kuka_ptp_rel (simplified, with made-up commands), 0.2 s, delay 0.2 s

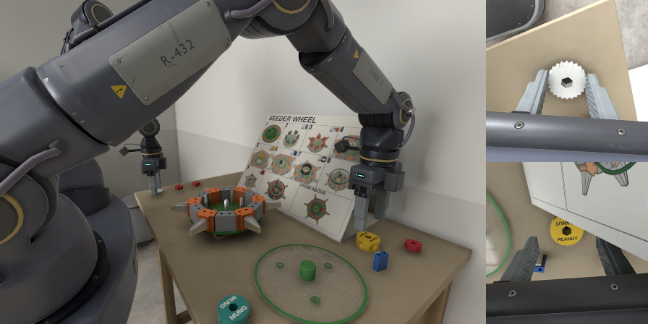R joints -4 56 -12 61 -12 64 90, 620 -235 63, 0 0 -100, 100 5 0, 65. L joints 17 18 -13 137 -40 21 -14, 270 323 18, 0 0 -100, 38 93 0, 42. Torso joints 491. Base. Camera 175 -487 300, 47 85 -24, 87 -49 -2

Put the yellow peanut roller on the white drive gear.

R: PTP_REL {A1 0.01, A2 0.05, A3 0.00, A4 -0.07, A5 0.01, A6 0.04, A7 0.00}
L: PTP_REL {A1 -7.06, A2 -3.10, A3 2.97, A4 -0.57, A5 2.87, A6 6.68, A7 8.80}
L: GRIP(32.6)
